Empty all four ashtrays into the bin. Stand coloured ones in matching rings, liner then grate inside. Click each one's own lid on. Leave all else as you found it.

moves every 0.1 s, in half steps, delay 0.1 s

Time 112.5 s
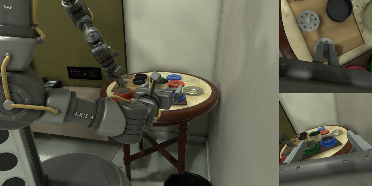C523 R522570423538500592592500462110e446538336 L477597500534587536574500432011e425511539

L501472498
L509450491500504500500
L523436484500508500500
L548442471500516500500
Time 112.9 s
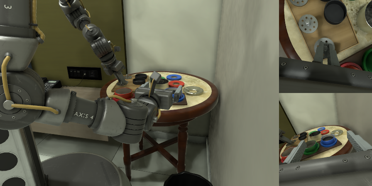C523 R522570423538500592592500462110e446538336 L480587498535587535572500430011e417513538

L572458455500524500500
L590476446503530499500
L593490443501532498500
L592496445500532500500
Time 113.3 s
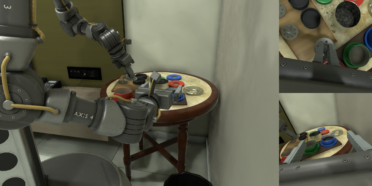C523 R522570423538500592592500462110e446538336 L496582488541587528556500417011e420522527

L590500444500530500500e545532443
L589500441500530500500e556522448
L591500442499532497500e564510454
L590500444498532499500e568504456
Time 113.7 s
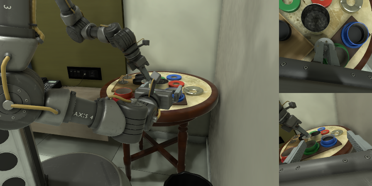C523 R522569423538500592592500462110e445538336 L516582476546587519536500407011e432527515

L588502445500530500500e570500456
L583498447500528500500
L572500451500526500500
L555500465498520499500
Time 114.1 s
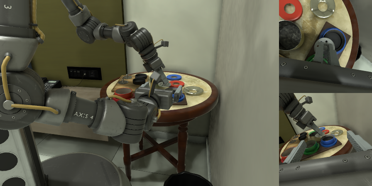C523 R522570423538500592592500462110e445538336 L533582465549587509516501401011e446527506

L534500478498512499500
L515500491
hold
L500498500
